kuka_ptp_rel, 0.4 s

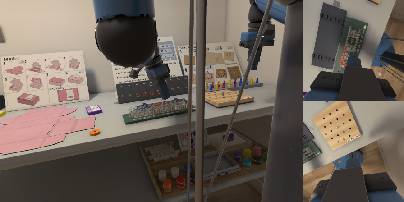R joints -5 -2 119 -1 -109 5, 435 -187 163, 14 0 -99, 0 -100 0, 2. L joints -1 -7 107 16 -92 -64, 415 146 79, 11 -28 -95, -92 -40 1, 1. Torso joints 755. Base. Camera -223 172 250, 96 4 -28, 2 -100 -8

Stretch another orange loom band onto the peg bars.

R: PTP_REL {A1 0.00, A2 0.04, A3 -0.06, A4 0.00, A5 0.01, A6 0.00}
R: GRIP(5.8)
L: PTP_REL {A1 -3.13, A2 -3.02, A3 3.00, A4 -6.23, A5 5.74, A6 18.16}
L: GRIP(5.3)
